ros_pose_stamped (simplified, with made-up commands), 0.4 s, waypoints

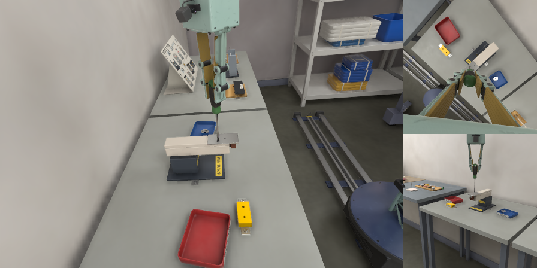R 906 141 304, 1 1 -100, 62 -78 0, 30. Camera 882 706 570, 11 -80 -58, -99 -6 -11
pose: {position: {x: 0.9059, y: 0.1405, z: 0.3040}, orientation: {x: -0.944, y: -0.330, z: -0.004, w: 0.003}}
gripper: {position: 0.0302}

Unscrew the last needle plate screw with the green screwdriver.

pose: {position: {x: 0.9077, y: 0.1398, z: 0.3020}, orientation: {x: -0.783, y: -0.622, z: 0.000, w: 0.002}}
gripper: {position: 0.0217}
